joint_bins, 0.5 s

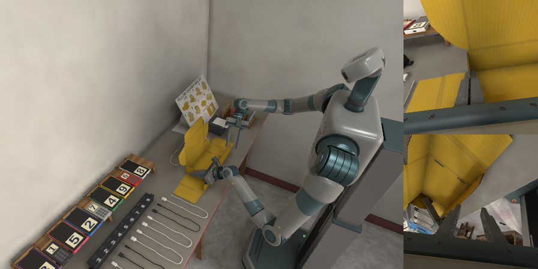R joints 34 41 -41 105 84 -81 104, 527 -140 99, -8 62 -78, -89 -40 -23, 50. L joints 9 8 -29 103 -19 -54 34, 672 101 26, 86 -5 -51, -6 -100 0, 2. Torso joints 844. Base. Camera 253 928 1096, 31 -70 -64, -91 -42 2

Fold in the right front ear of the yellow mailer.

133 137 115 156 95 123 98 101 128 128 128 128 128 128 128 0 128 128 128 128
